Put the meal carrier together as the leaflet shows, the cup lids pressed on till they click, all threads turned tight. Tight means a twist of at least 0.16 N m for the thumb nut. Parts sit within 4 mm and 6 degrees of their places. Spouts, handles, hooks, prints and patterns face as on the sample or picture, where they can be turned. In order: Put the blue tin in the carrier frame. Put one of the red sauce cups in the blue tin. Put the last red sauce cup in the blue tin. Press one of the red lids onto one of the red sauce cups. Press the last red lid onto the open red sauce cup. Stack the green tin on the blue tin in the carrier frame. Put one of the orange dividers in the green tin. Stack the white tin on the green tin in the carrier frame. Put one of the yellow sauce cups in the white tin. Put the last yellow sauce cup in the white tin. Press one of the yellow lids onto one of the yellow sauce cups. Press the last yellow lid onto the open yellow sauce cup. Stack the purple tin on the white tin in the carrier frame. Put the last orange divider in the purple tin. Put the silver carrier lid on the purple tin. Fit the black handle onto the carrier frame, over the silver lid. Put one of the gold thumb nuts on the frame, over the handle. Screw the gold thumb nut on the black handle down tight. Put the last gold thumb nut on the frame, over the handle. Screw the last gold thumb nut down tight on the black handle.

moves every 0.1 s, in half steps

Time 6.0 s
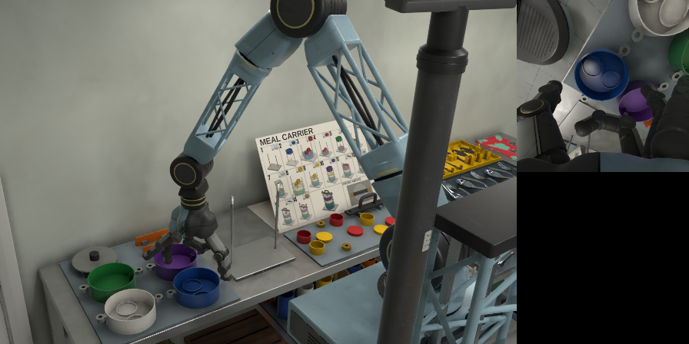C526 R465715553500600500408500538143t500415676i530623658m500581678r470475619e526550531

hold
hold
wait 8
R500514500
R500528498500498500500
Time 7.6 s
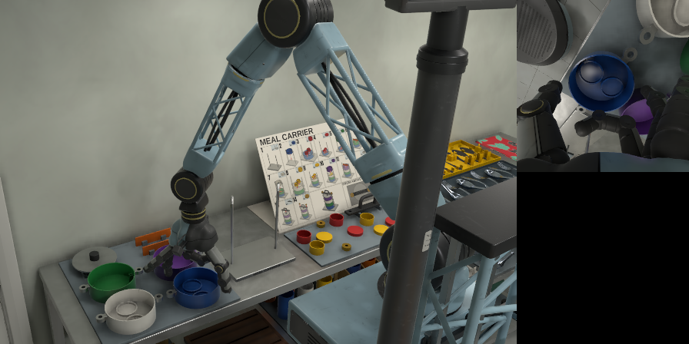C526 R465725553500600500407500537143t500415676i530623658m500581678r470475619e520556535

R500518500
hold
R500500500
hold
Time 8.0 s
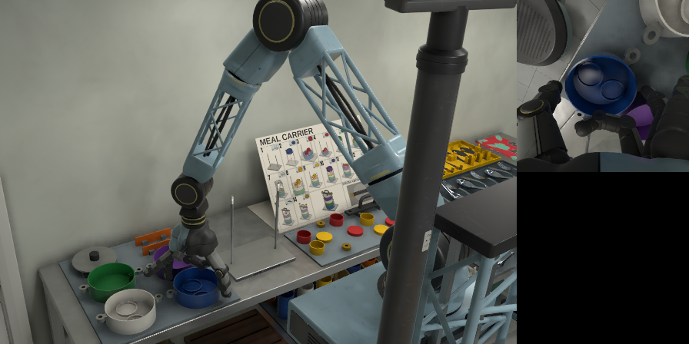C526 R465728553500600500407500537143t500415676i530623658m500581678r470475619e518557535

hold
Rt500512500m500490501
hold
Rt500512500m500490501
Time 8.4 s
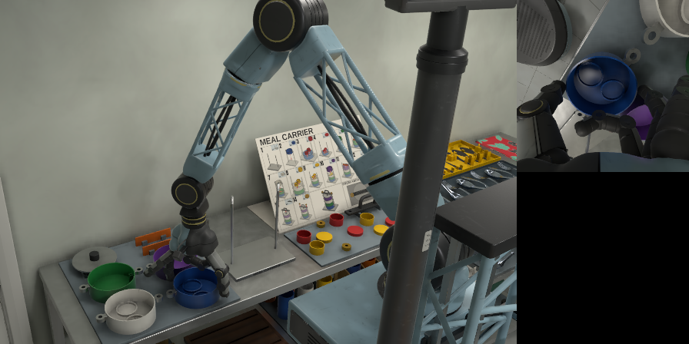C526 R465728552500600500407500537127t500423676i530623658m500573679r470475619e518557535

Rt500510500m500492500
Rm500493500
Rt500509499m500494499
Rt500512499m500493499
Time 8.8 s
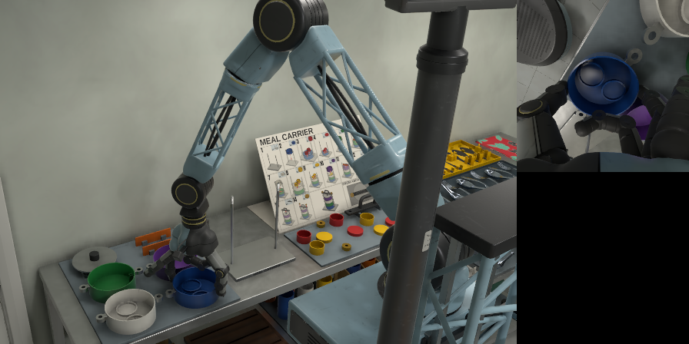C526 R465728552500600500407500537114t500431676i530623658m500568678r470475619e518557535

Rt500513498m500491499
Rt500511499m500487500
Rt500507501m500482501
Rt500503503
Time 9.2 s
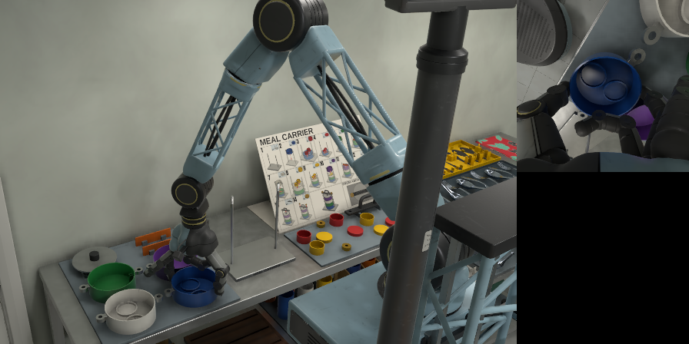C526 R465728552500600500407500537113t500434674i530623658m500570677r470475619e518557535

Rt500503504
hold
R500488500
R500472500
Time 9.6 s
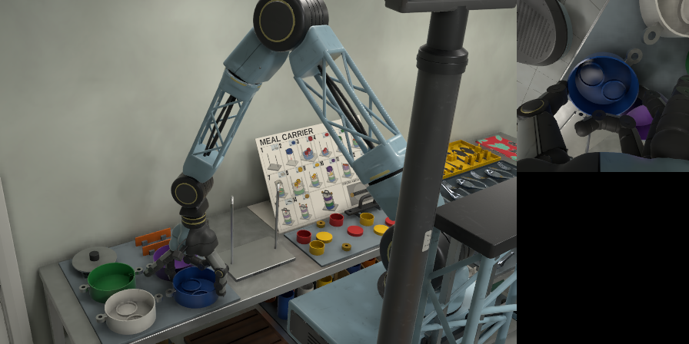C526 R465727552500600500407500537114t500430677i530623658m500567677r470475619e519557535

R502450502
R508430501
R515420504
R523418506
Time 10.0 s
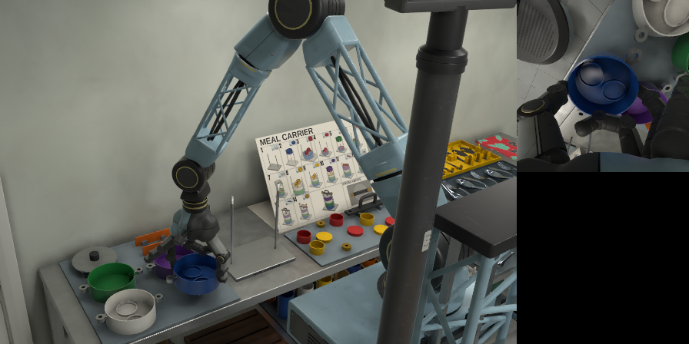C526 R467715553500600500407500537114t500430677i530623658m500567677r470475619e527549531

R532420507
R538422508
R540422507
R538422510
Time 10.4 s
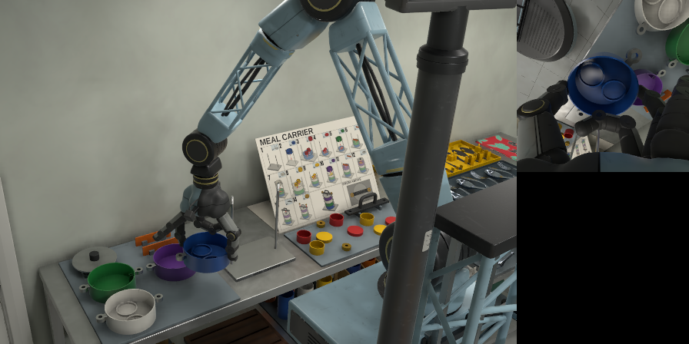C526 R474699554499600500407499537114t500430677i530623658m500567677r470474619e540540525

R538424510
R540424509
R540424511
R539426518
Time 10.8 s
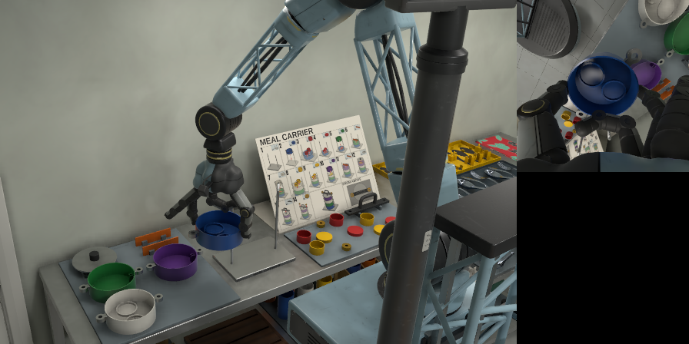C526 R482684556499600500407499537114t500430677i530623658m500567677r470474619e553532516

R542428531
R547428549
R550434567
R549446583
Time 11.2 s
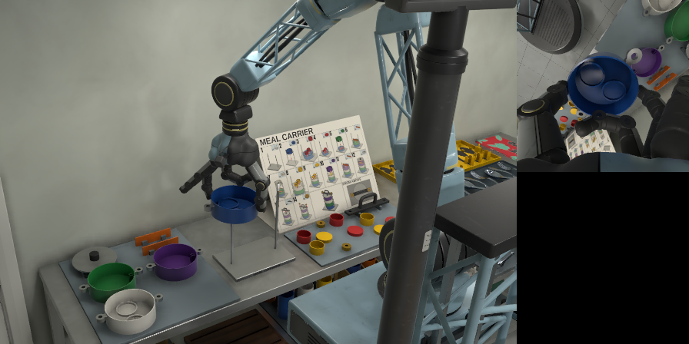C526 R491669565499600500407499537114t500430677i530623658m500567677r470474619e562528509

R541468597
R532490606
R526506603500502498500
R520510596
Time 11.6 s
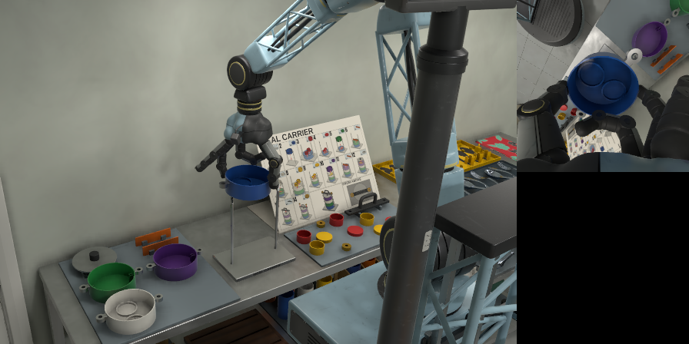C526 R498666585500600499407500538114t500430677i530623658m500567677r470474619e563530517

R513510577
R509506555
R505504532
hold
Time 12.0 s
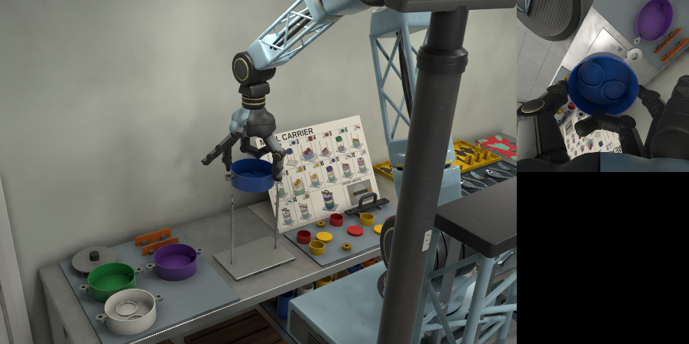C526 R500667597501600499408501538114t500430677i530623658m500567677r470474619e562533525

hold
hold
hold
hold
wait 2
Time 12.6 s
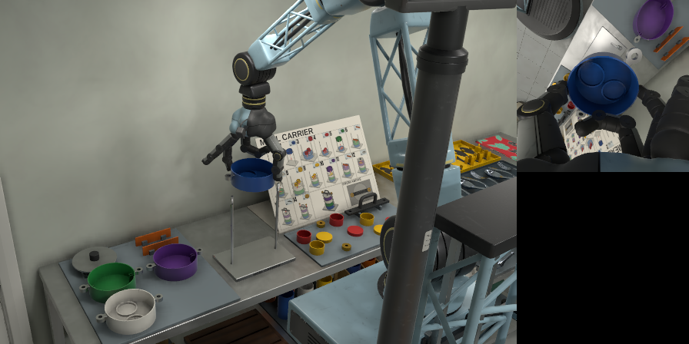C526 R500668597500600500408500538114t500430677i530623658m500567677r470474619e562533525

R505508495500498498500
R510520490497496496500
R510536490
R507546495500498498500
